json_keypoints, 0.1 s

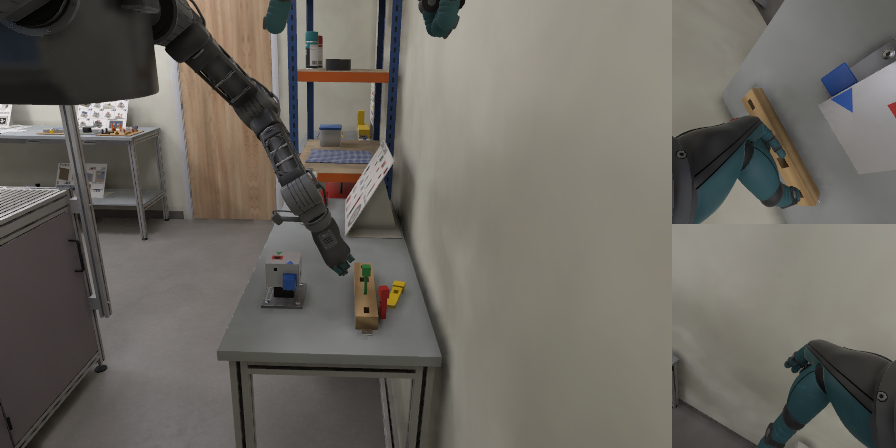R 438 -411 588, 0 0 -100, 100 0 0, 96, tips 15 -12 123, 21 106 124, 4 106 125, -13 107 122. L 420 249 95, 26 76 -60, -44 64 63, 30, tips 15 -16 125, 15 -78 125, 6 -44 74, -10 -40 66. Base. Camera 432 -763 557, -2 94 -34, 100 3 1
{"right": {"points": [437.6, -410.8, 708.3, 379.6, -410.6, 588.3, 495.6, -410.6, 588.3], "thumb": [14.9, -12.0, 123.1], "index": [21.1, 105.6, 124.2], "middle": [3.9, 106.3, 125.3], "ring": [-12.6, 106.7, 121.6]}, "left": {"points": [388.7, 158.0, 166.8, 409.1, 265.2, 110.8, 431.0, 232.8, 79.3], "thumb": [14.8, -15.7, 124.8], "index": [15.3, -78.0, 125.5], "middle": [6.4, -43.8, 74.2], "ring": [-9.8, -40.2, 65.9]}, "base": [0.0, 0.0, 0.000]}

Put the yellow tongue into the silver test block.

{"right": {"points": [437.8, -410.9, 708.1, 379.8, -410.8, 588.1, 495.8, -410.8, 588.1]}, "left": {"points": [419.8, 183.5, 177.9, 429.5, 284.5, 108.8, 456.2, 250.4, 81.7], "thumb": [14.8, -14.7, 124.8], "index": [15.3, -77.5, 125.4], "ring": [-9.9, -40.3, 65.8]}, "base": [0.0, 0.1, 0.000]}
